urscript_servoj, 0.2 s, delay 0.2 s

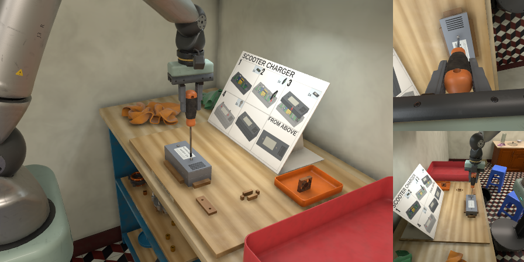R joints 1 21 20 105 -8 56 -59, 504 128 1033, 0 0 -100, -99 15 0, 32. Torso joints 535. Camera 119 -633 1391, 42 79 -45, 88 -47 1
servoj([0.0184, 0.3623, 0.3512, 1.8294, -0.1451, 0.9758, -1.0268])
rq_move(182)
set_torso([0.535])

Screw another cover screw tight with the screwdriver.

servoj([0.1569, 0.3800, 0.5228, 1.8378, -0.2239, 0.9850, -1.8333])
rq_move(204)
